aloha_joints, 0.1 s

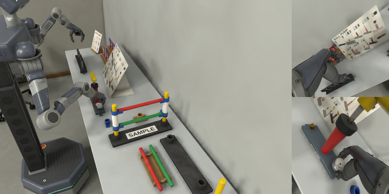R joints 77 44 -115 111 27 -54 21, 406 -136 58, -1 0 -100, 88 47 0, 42, tips 10 18 124, 24 75 126, 7 76 126, -10 41 57, -22 41 52. L joints 86 69 -50 121 74 -101 19, 379 357 344, -1 0 -100, -100 1 1, 46, tips 15 -16 124, 23 -77 126, 7 -77 125, -10 -40 66, -21 -39 59. Torso joints 603. Base. Camera 232 -1374 1012, 32 74 -59, 93 -38 2
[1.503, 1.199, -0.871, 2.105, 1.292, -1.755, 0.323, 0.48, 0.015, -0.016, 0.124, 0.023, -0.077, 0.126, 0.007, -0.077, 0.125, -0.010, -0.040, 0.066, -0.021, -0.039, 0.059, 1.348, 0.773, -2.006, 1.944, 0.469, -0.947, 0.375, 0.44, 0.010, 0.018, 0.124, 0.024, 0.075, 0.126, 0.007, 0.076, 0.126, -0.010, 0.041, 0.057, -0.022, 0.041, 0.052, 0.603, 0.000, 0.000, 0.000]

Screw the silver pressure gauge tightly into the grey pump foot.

[1.502, 1.199, -0.873, 2.104, 1.291, -1.755, 0.325, 0.48, 0.015, -0.015, 0.124, 0.023, -0.078, 0.126, 0.007, -0.078, 0.125, -0.010, -0.040, 0.066, -0.022, -0.039, 0.059, 1.390, 0.667, -2.022, 1.968, 0.281, -1.052, 0.536, 0.29, 0.019, 0.036, 0.121, 0.023, 0.068, 0.124, 0.006, 0.066, 0.123, -0.010, 0.041, 0.057, -0.021, 0.041, 0.052, 0.603, 0.000, 0.000, 0.000]
